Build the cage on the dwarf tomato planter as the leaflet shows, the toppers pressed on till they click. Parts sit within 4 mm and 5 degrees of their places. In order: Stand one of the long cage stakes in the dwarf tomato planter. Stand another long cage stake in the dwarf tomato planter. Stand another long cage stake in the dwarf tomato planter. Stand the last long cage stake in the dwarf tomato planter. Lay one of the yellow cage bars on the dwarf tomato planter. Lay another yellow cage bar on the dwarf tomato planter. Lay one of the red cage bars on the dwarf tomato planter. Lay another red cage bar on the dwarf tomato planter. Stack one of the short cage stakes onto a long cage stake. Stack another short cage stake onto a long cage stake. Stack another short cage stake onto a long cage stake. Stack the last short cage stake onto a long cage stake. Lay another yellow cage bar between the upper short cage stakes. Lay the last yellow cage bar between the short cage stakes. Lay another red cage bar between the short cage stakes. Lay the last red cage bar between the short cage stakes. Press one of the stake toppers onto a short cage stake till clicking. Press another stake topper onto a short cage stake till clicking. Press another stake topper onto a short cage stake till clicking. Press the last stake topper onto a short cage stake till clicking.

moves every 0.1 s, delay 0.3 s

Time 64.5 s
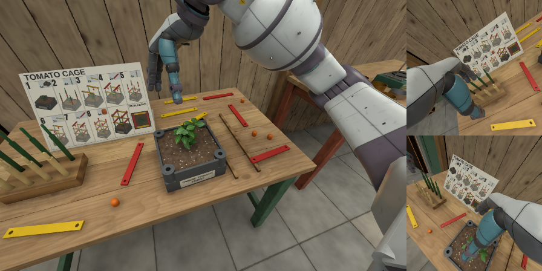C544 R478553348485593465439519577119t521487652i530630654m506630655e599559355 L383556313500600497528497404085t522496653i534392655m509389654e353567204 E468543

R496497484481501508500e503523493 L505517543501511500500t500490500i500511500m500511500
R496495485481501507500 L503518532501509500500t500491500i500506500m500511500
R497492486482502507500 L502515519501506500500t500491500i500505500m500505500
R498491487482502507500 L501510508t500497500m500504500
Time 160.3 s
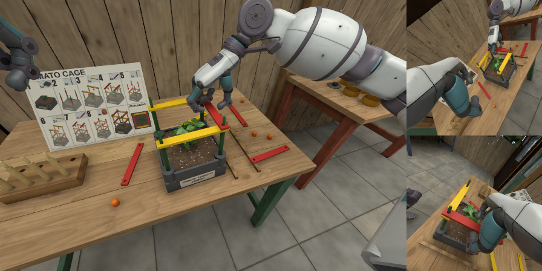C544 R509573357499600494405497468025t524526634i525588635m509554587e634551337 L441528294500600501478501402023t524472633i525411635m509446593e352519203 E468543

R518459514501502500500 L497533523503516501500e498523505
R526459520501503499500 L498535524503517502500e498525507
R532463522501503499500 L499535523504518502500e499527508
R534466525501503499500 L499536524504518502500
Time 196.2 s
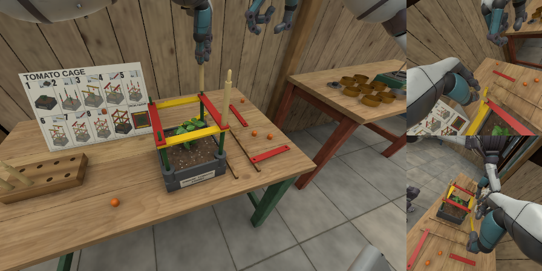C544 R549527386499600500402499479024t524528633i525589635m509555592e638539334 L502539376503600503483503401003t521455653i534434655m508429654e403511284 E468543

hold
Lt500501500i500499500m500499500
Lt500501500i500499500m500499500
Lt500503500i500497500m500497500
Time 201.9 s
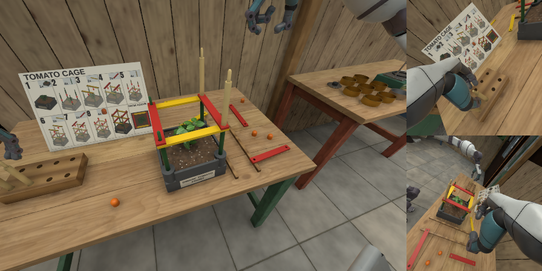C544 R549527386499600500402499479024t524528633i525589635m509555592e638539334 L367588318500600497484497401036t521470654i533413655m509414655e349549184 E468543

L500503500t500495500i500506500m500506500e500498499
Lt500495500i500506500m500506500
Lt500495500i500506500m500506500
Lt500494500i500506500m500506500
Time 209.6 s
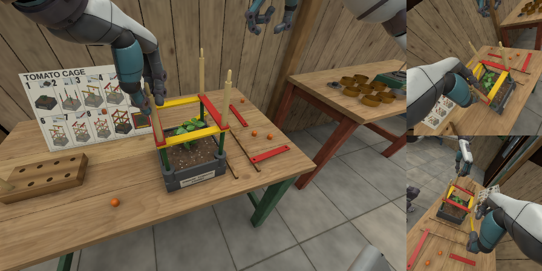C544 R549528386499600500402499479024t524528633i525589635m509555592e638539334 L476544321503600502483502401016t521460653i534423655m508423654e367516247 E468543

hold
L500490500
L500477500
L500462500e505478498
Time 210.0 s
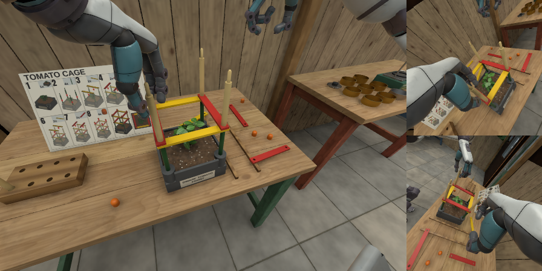C544 R549528386499600500402499479024t524528633i525589635m509555592e638539334 L476544321503600502483502401035t521469653i534414655m509414654e367516247 E468543

L498452500e506473496
L484459499
L464478498
L449496498499500500500
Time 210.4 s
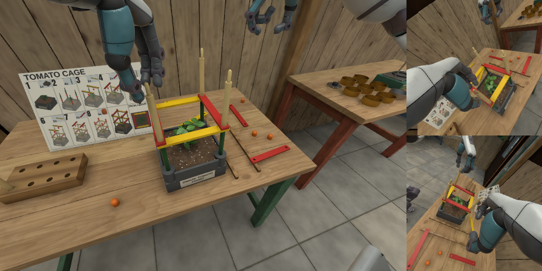C544 R549528386499600500402499479024t524528633i525589635m509555592e638539334 L476532321503600502483502401035t521470653i534414655m509414654e369511247 E468543

L443507497e477521463
L444513497e478523461
L446514497499500501500e481521462
L447515497e484521464
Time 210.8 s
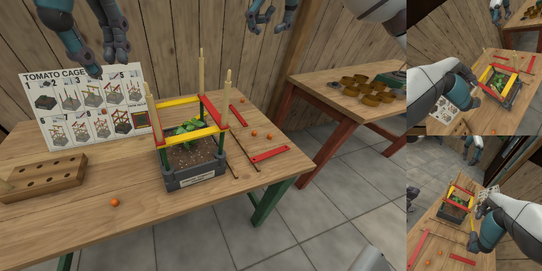C544 R549527386499600500402499479024t524528633i525589635m509555592e638539334 L463524320503600502483502402035t521470653i534414655m509414654e364509238 E468543

L447517497e486521464
L446520497e488521463
L447521497499499501500
L448521497
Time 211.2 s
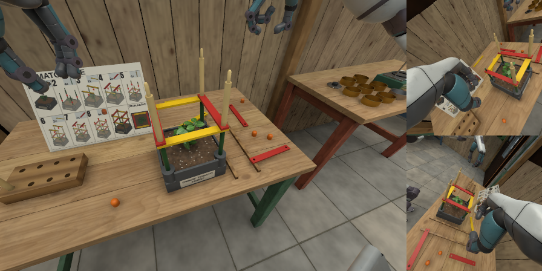C544 R549528386499600500402499479024t524528633i525589635m509555592e638539334 L437531319502600501483501402035t521470653i534414655m509414654e355519221 E468543

L449522498
L449523498499500501500
L449525497e496514471
L450527497e498512474
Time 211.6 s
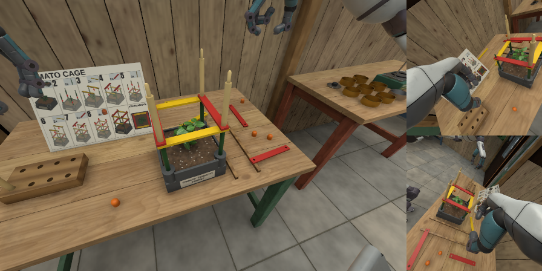C544 R549528386499600500402499479024t524528633i525589635m509555592e638539334 L414540318501600500483500401035t521470653i534414655m509414654e351529206 E468543

L452528497e498514474
L452528497e499513477
L452530497499500501500e500511483
L452529498
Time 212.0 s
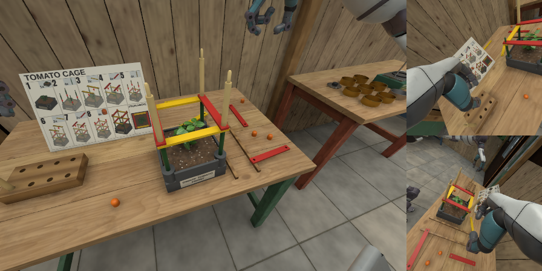C544 R549528386499600500402499479024t524528633i525589635m509555592e638540334 L392551317501600499483499401035t521470653i534414655m509414654e349536194 E468543

L453530497
L455532497
L458534497499499501500
L470533498
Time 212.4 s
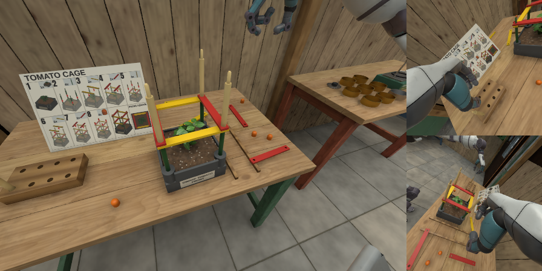C544 R549528386499600500402499479024t524528633i525589635m509555592e638539334 L371564316501600498483498401035t521470653i534414655m509414654e349541186 E468543

L485529499500500501500
L495518500
L500507500e500499497
hold
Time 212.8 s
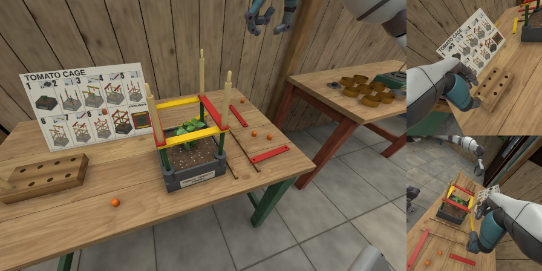C544 R549528386499600500402499479024t524528633i525589635m509555592e638539334 L356578315501600497484497401035t521470653i534414655m509414654e349547182 E468543

hold
hold
L499510500
L500521500
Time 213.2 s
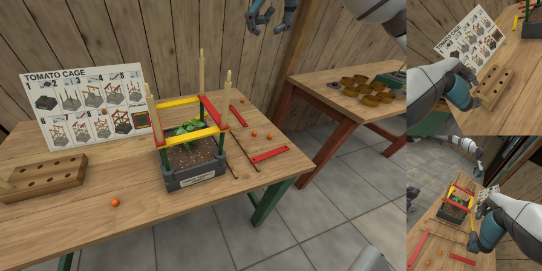C544 R549528386499600500402499479024t524528633i525589635m509555592e638539334 L356581315500600497484497401035t521470653i534414655m509414654e349547181 E468543

L500530500
L500532500t501497500i500503500m501501500
L500527500t501494500i500506500m501504500
L500519500
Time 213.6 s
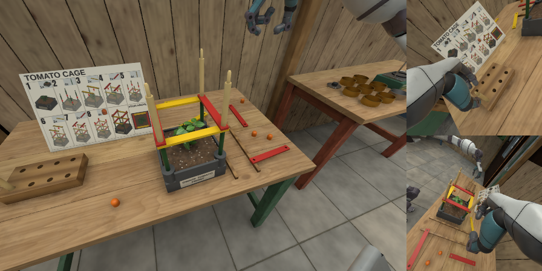C544 R549528386499600500402499479024t524528633i525589635m509555592e638539334 L356586315500600497484497401035t521470653i534414655m509414654e349549180 E468543

L500509499t500495500i500506500m500504500
L500503499t500496500i500506500m500504500
Lt500496500i500506500m500504500
Lt500496500i500506500m500504500
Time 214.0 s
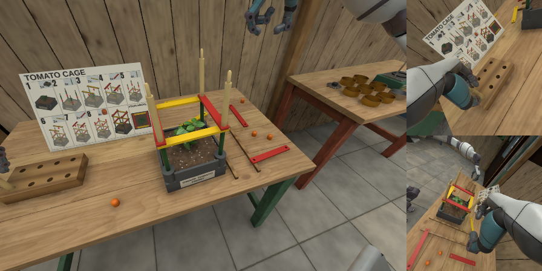C544 R549528386499600500402499479024t524528633i525589635m509555592e638539334 L356597315500600497484497401025t522464653i534420655m509417654e350552179 E468543

Lt500496500i500506500m500504500
Lt499496500i500506499m500504500
Lt499496500i500507499m500504500
L500499500t500496500i500506500m500504500
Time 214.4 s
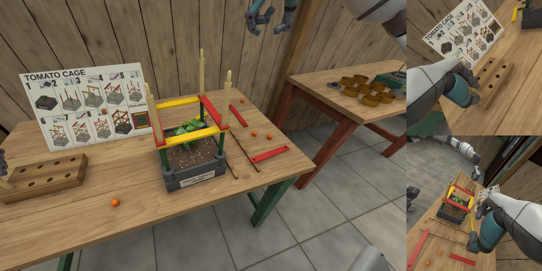C544 R549528386499600500402499479024t524528633i525589635m509555592e638539334 L356597315500600497484497401015t522460653i534427655m509422654e350553179 E468543

L500494501t500495500m500505500e499494501
L500488501t500499500i499500500m499500500
L500480500t501495498i499501499m499501499
L500475500t501492497i499503498m499503498
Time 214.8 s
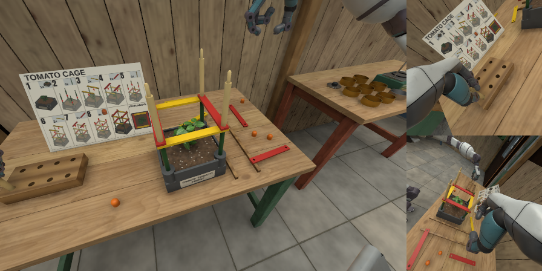C544 R549528386499600500402499479024t524528633i525589635m509555592e638539334 L356597315500600497484497401006t521456654i534434655m509426654e350553179 E468543

L500477500t501491497i499504498m500504498
L500483500i499504498
L500491500m500505498
hold
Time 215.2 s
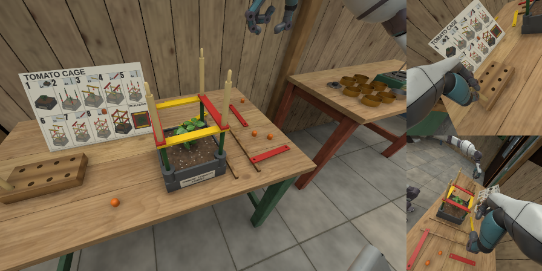C544 R549527386499600500402499479024t524528633i525589635m509555592e638539334 L356587315500600498484498401003t521454653i534434654m509426654e349549180 E468543

L500500500
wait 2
L503488502
L508477504
L521470509
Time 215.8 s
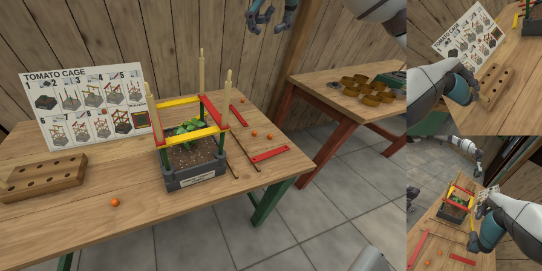C544 R549527386499600500402499479024t524528633i525589635m509555592e638539334 L356584315500600497484497401002t521454653i534435654m509427654e349548180 E468543

L534470515e499488521
L540470518e499487524
L541470518e500488527
L540472518t499493498e501489529
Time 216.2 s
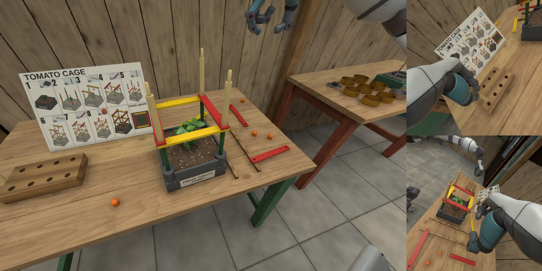C544 R549527386499600500402499479024t524528633i525589635m509555592e638539334 L360576317500600498484498401002t521454653i534435654m509427654e349546183 E468543

L540471518501500500500e502487530
L541472518e502489529
L542473518e504487533
L543475519e505487534
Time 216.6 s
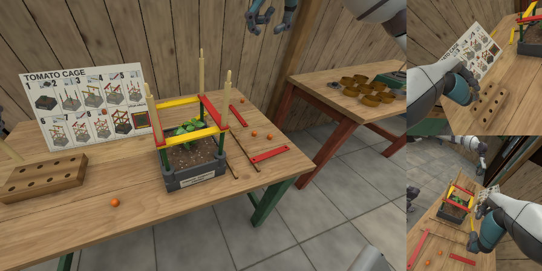C544 R549528386499600500402499479024t524528633i525589635m509555592e638539334 L377564324500600497484497401002t521454653i534435654m509427654e349542195 E468543

L543475519501501500500t499496499i500501500m500504499e507485535
L543477519e508486535
L544477519501500500500e510484536
L544479519m500504498e512486538
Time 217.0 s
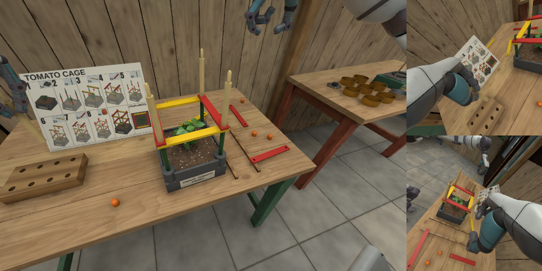C544 R549528386499600500402499479024t524528633i525589635m509555592e638539334 L395552332500600498484498401002t521454653i534435654m509427654e351536209 E468543

L545479520e513484536
L545481520501500499500e515484536
L546483520e517483536
L546485520501500500500
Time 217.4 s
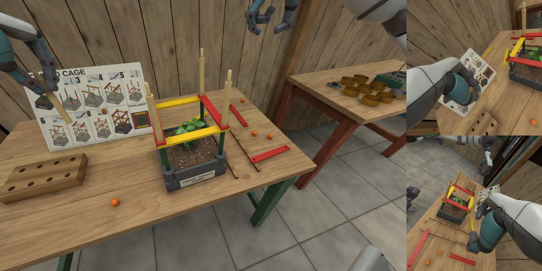C544 R549528386499600500402499479024t524528633i525589635m509555592e638539334 L414542340499600499483499401003t521454653i534435654m509427655e355529224 E468543

L547486520
L547486521e524484536
L547487520501500500500e524483534
L546488520e526485534
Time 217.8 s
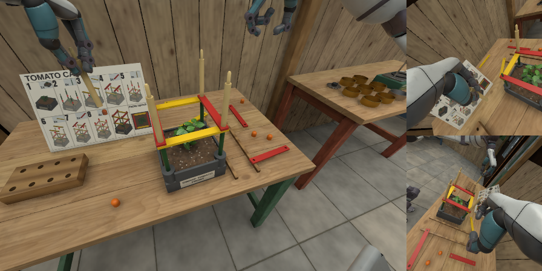C544 R549528386499600500402499479024t524528633i525589635m509555592e638539334 L434535349500600499483499401003t521454653i534435654m509427654e362523241 E468543

L544490518502501500500e526486531
L530504512t500494498i499501500
L514514506t500493498
L502512502i499502499m500505498
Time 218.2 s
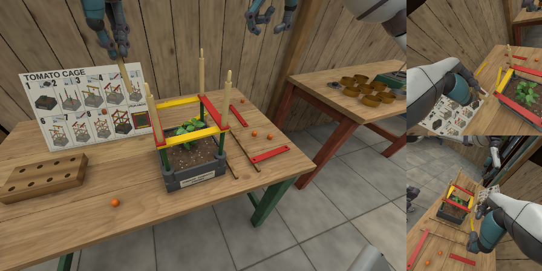C544 R549528386499600500402499479024t524528633i525589635m509555592e638539334 L454529357500600500483500401003t521454653i534435654m509427654e373515256 E468543

Lt499496498i500502499m500504498
hold
Lt499495499i500501500
hold
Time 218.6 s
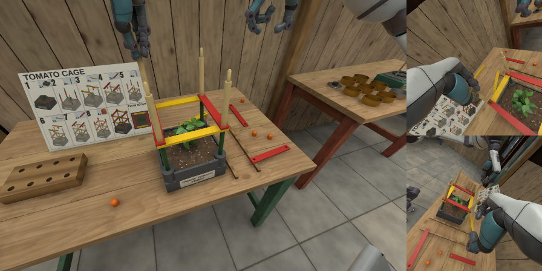C544 R549527386499600500402499479024t524528633i525589635m509555592e638539334 L462532361500600501483500402003t521454653i533435654m509427654e378515261 E468543

hold
hold
L500500500
L501501500
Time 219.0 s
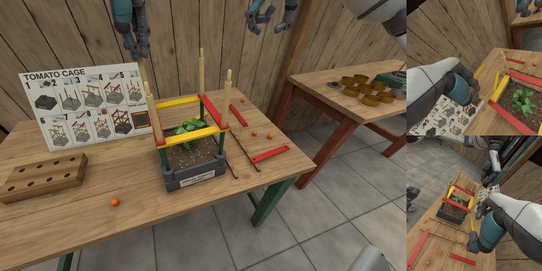C544 R549527386499600500402499479024t524528633i525589635m509555592e638539334 L462532361500600501483501402003t520454653i534435654m509427654e377515261 E468543

L501507499
L501512498501500499500
L500513499
L499510500
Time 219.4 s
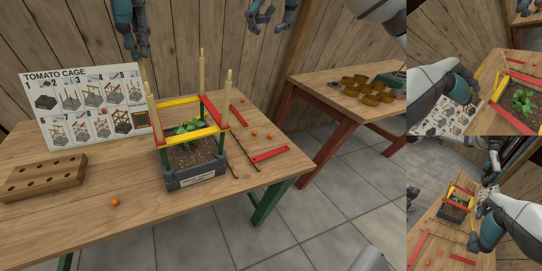C544 R549527386499600500402499479024t524528633i525589635m509555592e638539334 L462532361500600501483501402003t520454653i534435654m509426654e377515262 E468543

L500508500
L501508500
L501508500t500494498m500505498
Lt501493497i499502499
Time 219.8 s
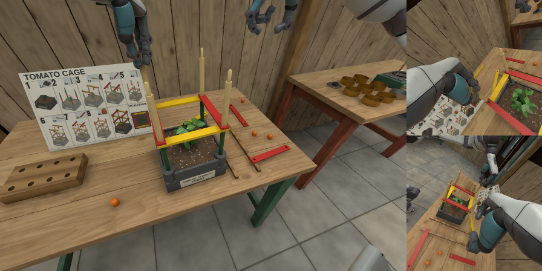C544 R549527386499600500402499479024t524528633i525589635m509555592e638539334 L462537361501600502483502402003t520454653i534435654m509426654e376518261 E468543

Lt501493498
hold
hold
L500496500
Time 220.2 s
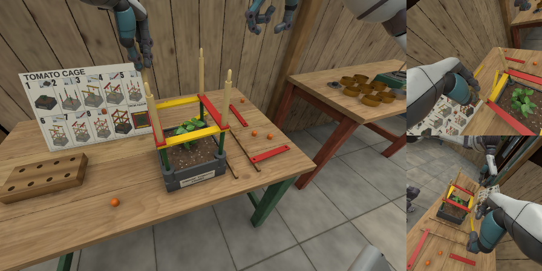C544 R549527386499600500402499479024t524528633i525589635m509555592e638539334 L463538361501600502483502402002t520454653i534435654m509427653e376519261 E468543

L499489500
L500487500e503489500
L500490500
L500494500
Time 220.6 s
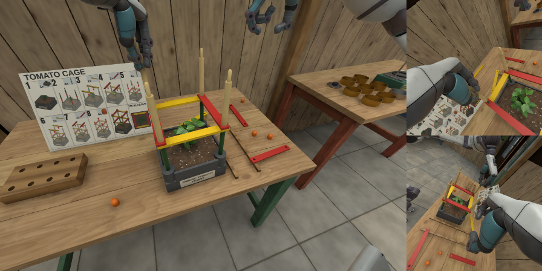C544 R549527386499600500402499479024t524528633i525589635m509555592e638539334 L463538361501600502483502402002t520454653i534435654m509427653e376519261 E468543

hold
hold
hold
hold
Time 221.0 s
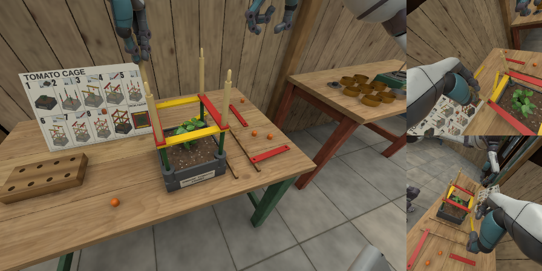C544 R549527386499600500402499479024t524528633i525589635m509555592e638539334 L462533361501600502483502402002t520454653i534435654m509427654e376516261 E468543

L500505499
L500510499500500499500
L500511500
L500508500
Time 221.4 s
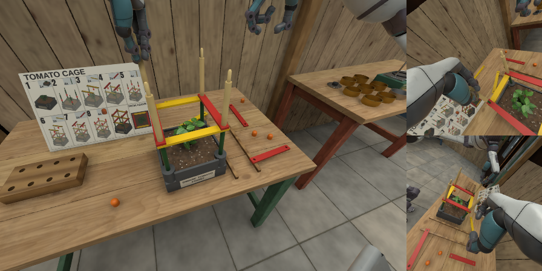C544 R549527386499600500402499479024t524528633i525589635m509555592e638539334 L462533361501600502483502402002t520454653i534435654m509427654e376516261 E468543

L500506500
L500506500
L500504500
hold
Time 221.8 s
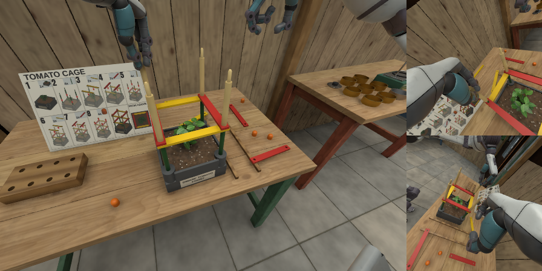C544 R549527386499600500402499479024t524528633i525589635m509555592e638539334 L463538360502600502483502402002t520454653i534435654m509427654e376519260 E468543

hold
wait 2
L500506500
L500512500t501494498m499504499
L500513500t500498500i500501500m500501500
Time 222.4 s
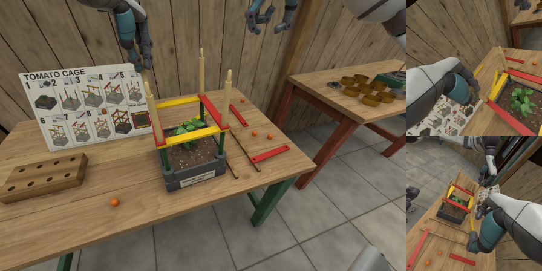C544 R549527386499600500402499479024t524528633i525589635m509555592e638539334 L462539360502600502483502402002t520454653i534435654m509427654e375520260 E468543

L500509500t500501500i500499500m500499500
L500504500
Lt500501500i500499500m500499500
L500500500t500501500i500498500m500499500
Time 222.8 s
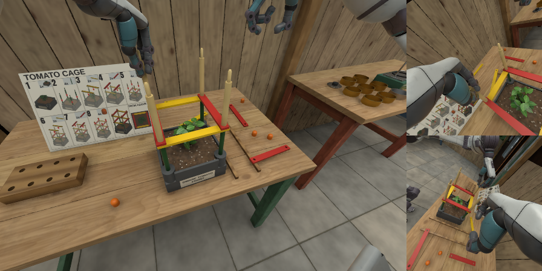C544 R549527386499600500402499479024t524528633i525589635m509555592e638539334 L463543360502600502483502402003t520454653i534435654m509427654e375522260 E468543

Lt500503500i500496500m500497500
Lt501507500i501488501m500492500
Lt501510500i500484500m500488500
Lt501511500i500485500m500488500
